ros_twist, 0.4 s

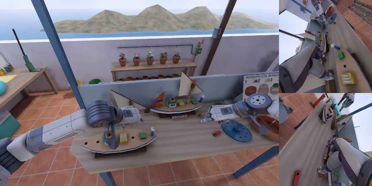R 468 -450 139, 34 -6 -94, 17 98 -1, 60, tips 15 -4 124, 15 98 125, 7 44 74, -10 40 66, -22 39 59. L 475 -25 186, 35 -4 -94, -21 97 -12, 57, tips 15 3 125, 15 -96 126, 7 -43 74, -10 -40 64, -21 -39 60. Base. Camera 136 -11 641, 78 -11 -61, -13 -99 0

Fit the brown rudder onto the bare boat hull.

right_twist: {linear: {x: 0.000, y: 0.000, z: 0.000}, angular: {x: 0.00, y: 0.00, z: 0.00}}
right_gripper: {position: 0.060}
right_thumb: {thumb_x: 0.000, thumb_y: 0.000, thumb_z: 0.000}
right_index: {index_x: 0.000, index_y: 0.000, index_z: 0.000}
right_middle: {middle_x: 0.000, middle_y: 0.000, middle_z: 0.000}
right_ring: {ring_x: 0.000, ring_y: 0.000, ring_z: 0.000}
right_little: {little_x: 0.000, little_y: 0.000, little_z: 0.000}
left_twist: {linear: {x: 0.052, y: 0.234, z: 0.005}, angular: {x: 0.05, y: -0.02, z: -0.14}}
left_gripper: {position: 0.056}
left_thumb: {thumb_x: 0.000, thumb_y: 0.000, thumb_z: 0.000}
left_index: {index_x: 0.000, index_y: 0.000, index_z: 0.000}
left_middle: {middle_x: 0.000, middle_y: 0.000, middle_z: 0.000}
left_ring: {ring_x: 0.001, ring_y: 0.000, ring_z: 0.003}
left_little: {little_x: 0.000, little_y: 0.000, little_z: 0.000}
cmd_vel: {linear: {x: 0.000, y: 0.000}, angular: {z: 0.000}}
